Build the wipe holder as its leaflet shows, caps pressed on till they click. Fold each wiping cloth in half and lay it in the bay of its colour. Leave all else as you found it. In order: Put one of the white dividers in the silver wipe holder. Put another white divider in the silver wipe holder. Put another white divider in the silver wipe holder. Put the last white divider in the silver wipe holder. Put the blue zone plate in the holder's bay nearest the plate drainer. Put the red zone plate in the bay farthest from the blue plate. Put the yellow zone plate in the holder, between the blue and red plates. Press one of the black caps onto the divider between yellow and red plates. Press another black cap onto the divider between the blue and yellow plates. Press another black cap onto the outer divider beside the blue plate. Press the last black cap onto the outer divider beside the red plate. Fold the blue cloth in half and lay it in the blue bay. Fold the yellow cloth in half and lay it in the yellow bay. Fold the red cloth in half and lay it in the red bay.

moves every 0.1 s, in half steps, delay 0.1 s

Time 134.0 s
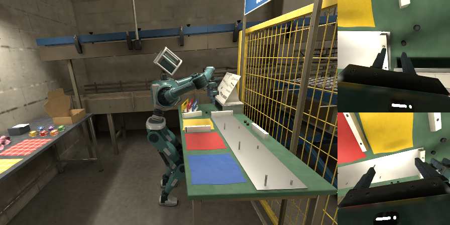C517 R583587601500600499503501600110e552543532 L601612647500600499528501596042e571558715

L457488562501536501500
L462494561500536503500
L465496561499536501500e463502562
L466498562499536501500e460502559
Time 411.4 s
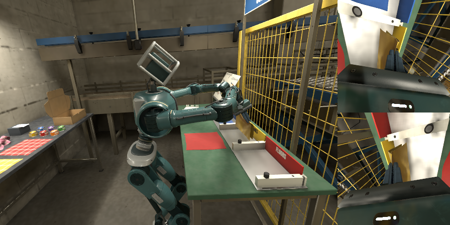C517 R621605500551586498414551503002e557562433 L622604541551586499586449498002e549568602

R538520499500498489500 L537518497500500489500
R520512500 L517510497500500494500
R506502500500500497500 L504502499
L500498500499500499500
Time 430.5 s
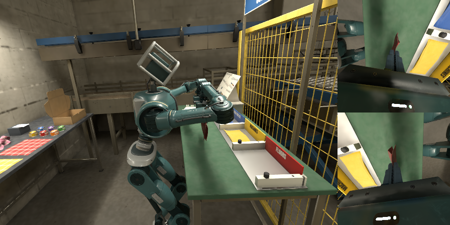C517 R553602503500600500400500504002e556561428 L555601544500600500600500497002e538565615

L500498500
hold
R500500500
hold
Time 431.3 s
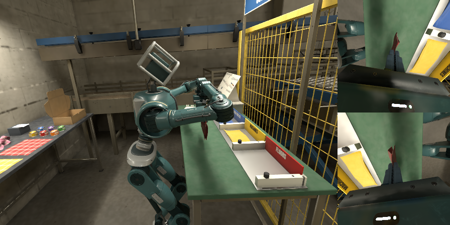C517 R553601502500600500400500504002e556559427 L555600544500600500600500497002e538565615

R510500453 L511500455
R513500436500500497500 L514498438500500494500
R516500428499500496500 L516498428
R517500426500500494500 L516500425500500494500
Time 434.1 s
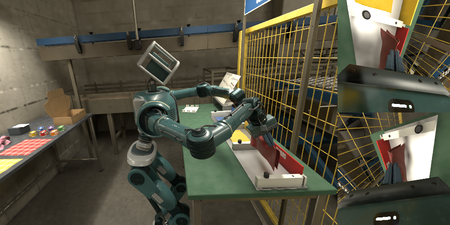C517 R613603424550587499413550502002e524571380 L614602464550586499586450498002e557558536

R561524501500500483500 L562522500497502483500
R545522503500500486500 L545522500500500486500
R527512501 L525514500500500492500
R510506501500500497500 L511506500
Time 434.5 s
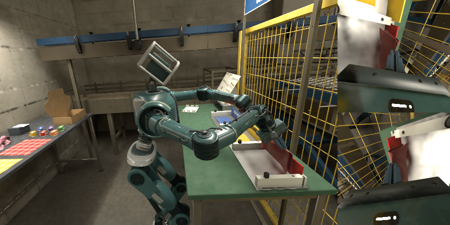C517 R625608424559580499420559502002e529574384 L625607464560580498580440497002e557563532

hold
R499500501
hold
hold
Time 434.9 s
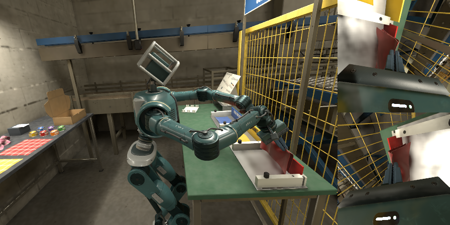C517 R626608424560580499420560502002e529575384 L626607464560580498580440498002e557563531

hold
hold
hold
hold
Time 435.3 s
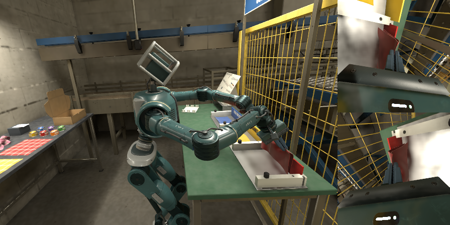C517 R626608424560580499420560502002e529575384 L626607464560580498580440498002e557563531

hold
hold
hold
hold
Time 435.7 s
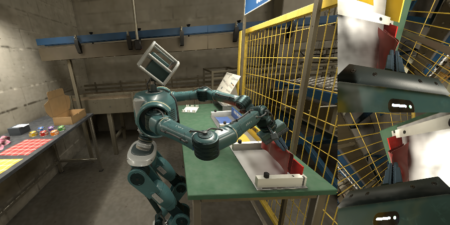C517 R626608424560580499420560502002e529575384 L626607464560580498580440498002e557563531

hold
hold
hold
hold
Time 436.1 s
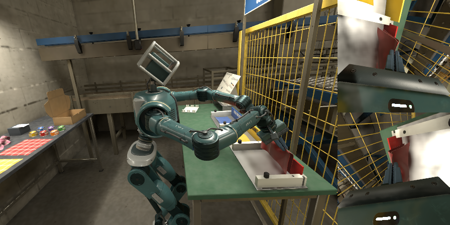C517 R626608424560580499420560502002e529575384 L626607464560580498580440498002e557563531

hold
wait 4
R500506500500500497500 L500506500
R500512497 L497514500500500497500
R499520496500502497500 L496520499
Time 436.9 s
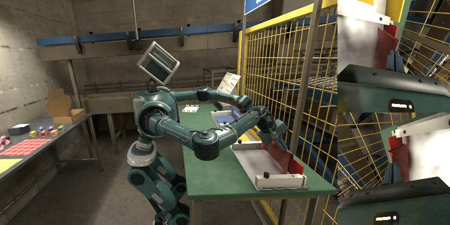C517 R626609424560580499420561502002e529575384 L626608464560580498580440498002e557564531

R497524497500502497500 L494524497500498497500
R492524497500502497500 L487524499e501502504
R486520497500500497500 L483522500500500497500
R483518500500500497500 L480518503500500497500
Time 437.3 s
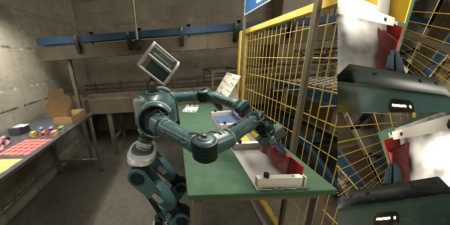C517 R625613423562578498422562502002e527577383 L624613464562579498579438498002e557565532

R482518501500500497500 L477518500501500499500
R477516500500500497500 L477516500500500497500
R475516500500500497500 L476516501500500497500
R476516501500500497500 L476518501500500497500
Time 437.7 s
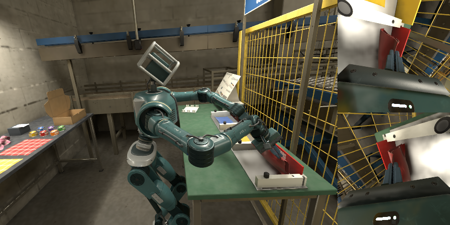C517 R621617423564577498423564502002e523579380 L620617464563577498577437498002e558566535

R479518501500500497500 L477518500500500497500
R477518500500500497500 L477518500
R477518500 L477518500501500499500
R477518500500500497500 L479518501500500497500
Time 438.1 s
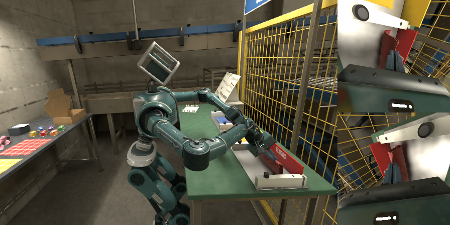C517 R615621424565576498424565502002e519580378 L614620464565576498576435498002e559567537

R479520501 L479520501500500497500
R479520501500500497500 L479520501500500497500
R480520500500500497500 L477520500500500497500
R480518500500500497500 L477520500500500497500
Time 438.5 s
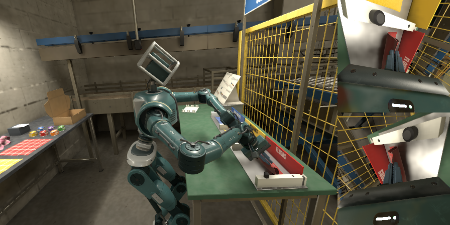C517 R610626424567574498426567502002e515582376 L610625464567575498575433498002e559568538

R479520501500500497500 L480520500e500502497
R479520501500500497500 L480520500500500497500
R480520500500500497500 L480520500
R480522500500500497500 L480522500500500497500
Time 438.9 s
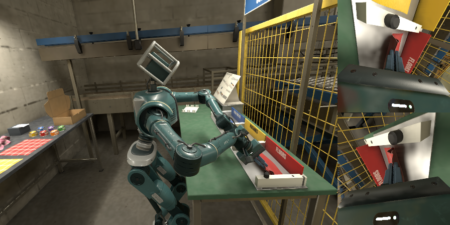C517 R606630424568573498427568502002e512582374 L605629464568573498573432498002e559569538

R482522501500500497500 L480520500501500496500
R482520501500500497500 L480520500
R482520501500500497500 L482522501500500497500
R486516500500500497500 L486518500
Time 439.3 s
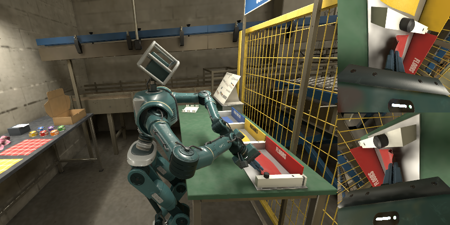C517 R602635424570571498429570502002e508583373 L600634464570572498572430498002e559571537

R489512500 L489512500
hold
hold
hold
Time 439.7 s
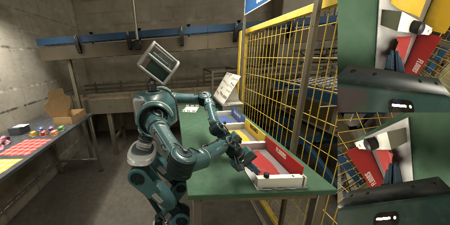C517 R599637424571571498429571502002e507584373 L598637464570571498571430498002e559573537

R500500500499500499514 L500500500500500497514
hold
R500502500500500500500 L500500500500500500500
hold
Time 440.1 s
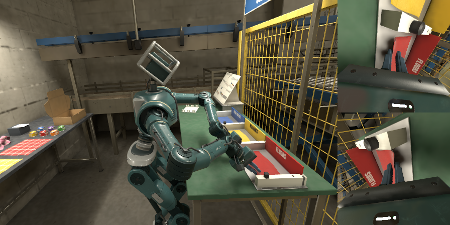C517 R599637424571570498430571502013e507584373 L598637464571570498570429498016e559573537

R500500500
hold
hold
R492492500 L492492500
R482482501 L482482501
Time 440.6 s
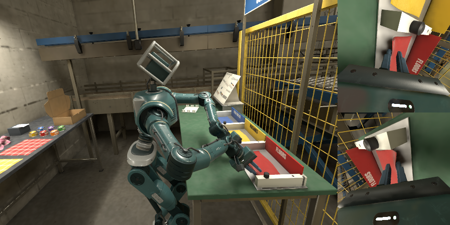C517 R599637424571570498430571502016e507584373 L598636464571571498571429498016e559573537

R470470501 L470470501
R463464500500500500508 L465464501500500500508e500474503
R459462499500500506500 L460462503500500506500e500470506
R459462499501500513513 L460462506501500513511
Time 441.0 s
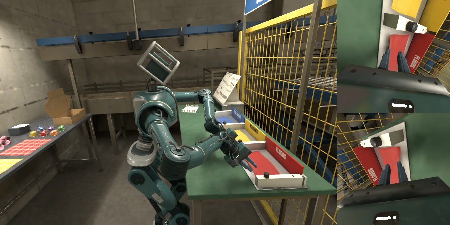C517 R592630424571571498429571502024e502581371 L591630465570571498571430498024e559569538

R460462497501500516500 L460462508500500517500
R459462496500500517508 L460462508500500517508
R458464497500500517500 L460462508500498517500
R459464496501500518508 L460462508500498517508
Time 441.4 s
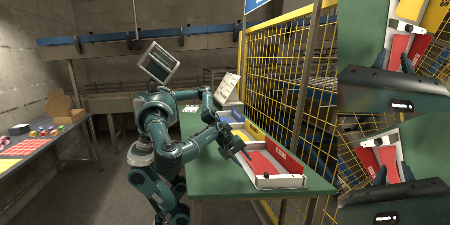C517 R583622423562578498422562503041e497577369 L582621467561579498579439498041e560564541

R459462496501500518500 L460464508500500517500
R459462496500500517507 L460462508500500517508
R459464496500500517500 L460462508501500518500
R459464496500498517504 L463464508501500516503
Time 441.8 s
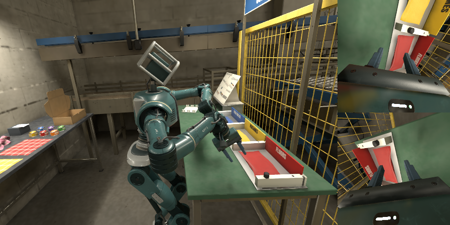C517 R573613422551586499414551503056e493574368 L573612469550586498586450498057e560560544

R467470496500500514500 L470472507501500513500
R477480497500500511500 L477480506501500510500
R490490499 L487488501500500506500
L497496500
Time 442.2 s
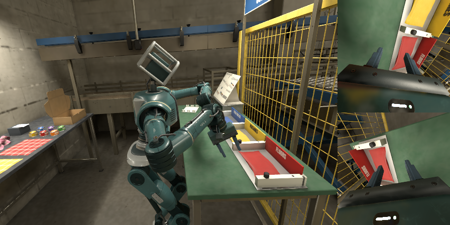C517 R567607421542591499409542503060e492572368 L567607470542591499590458497060e560558545

R500500500
hold
hold
hold
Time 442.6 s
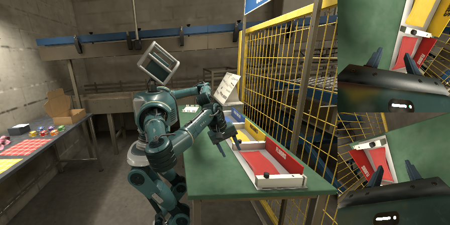C517 R567607421542591499409542503060e492572368 L567606470542591499591458497060e560558545

hold
hold
hold
hold
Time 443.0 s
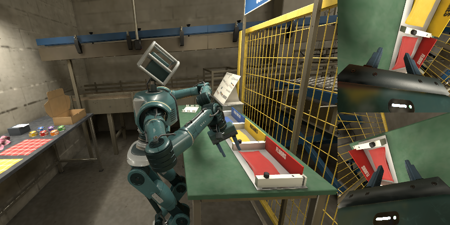C517 R567607421542591499409542503060e492572368 L567606470542591499591458497060e560558545

done
